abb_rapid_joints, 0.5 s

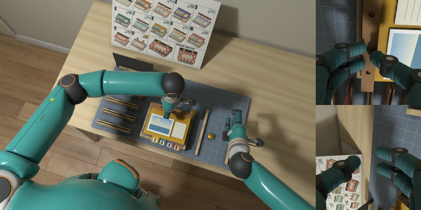R joints 63 96 -72 137 -153 47 82, 466 -298 966, 76 11 -64, -63 -10 -77, 19, tips 0 -18 146, 12 17 147, -12 17 146. L joints 86 16 -63 79 76 -96 77, 444 -73 917, 0 0 -100, -100 -1 0, 4, tips 0 10 144, 12 -11 145, -12 -11 146. Torso joints 480. Base. Camera 164 -121 1839, 29 10 -95, 31 -95 0
T_ROB_R: MoveAbsJ [63.2,95.6,-72.4,137.4,-153.5,47.3,81.9], vmax, fine, tool0;
T_ROB_R: g_MoveTo 18.7;
T_ROB_R: Set_thumb [0.0,-18.4,145.6];
T_ROB_R: Set_index [11.5,17.4,146.8];
T_ROB_R: Set_middle [-11.5,17.3,146.4];
T_ROB_L: MoveAbsJ [86.4,16.3,-63.4,78.7,75.6,-96.4,77.1], vmax, fine, tool0;
T_ROB_L: g_MoveTo 3.9;
T_ROB_L: Set_thumb [0.0,10.3,143.8];
T_ROB_L: Set_index [11.5,-10.8,145.4];
T_ROB_L: Set_middle [-11.5,-10.6,145.6];
Set_torso [479.8];
Set_base [0.0,0.0,0.0];

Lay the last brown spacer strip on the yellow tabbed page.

T_ROB_R: g_MoveTo 18.8;
T_ROB_R: Set_thumb [0.0,-18.7,145.0];
T_ROB_R: Set_index [11.5,17.6,146.2];
T_ROB_R: Set_middle [-11.5,17.4,146.4];
T_ROB_L: MoveAbsJ [85.9,16.3,-63.7,78.8,75.3,-96.0,77.1], vmax, fine, tool0;
T_ROB_L: g_MoveTo 1.4;
T_ROB_L: Set_thumb [0.0,9.6,143.6];
T_ROB_L: Set_index [11.5,-10.4,145.5];
T_ROB_L: Set_middle [-11.5,-9.3,145.2];
Set_base [0.0,-0.2,0.0];
